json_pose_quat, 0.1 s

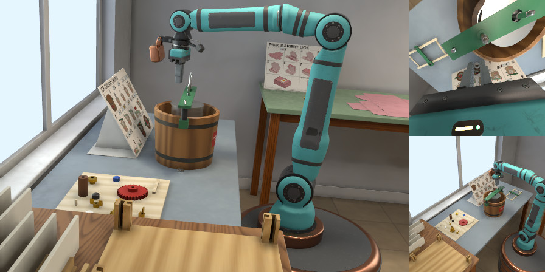R 562 -58 289, 0 1 -100, 9 100 1, 14. Base. Camera 168 1664 645, 15 -94 -31, -98 -18 8
{"arm": {"position": [0.562, -0.058, 0.289], "rotation": [0.001, 0.044, 0.999, 0.003], "gripper": 0.014}, "base": [0.000, 0.000, 0.000]}

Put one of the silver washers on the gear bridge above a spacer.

{"arm": {"position": [0.533, -0.093, 0.299], "rotation": [-0.002, 0.071, 0.998, 0.000], "gripper": 0.000}}
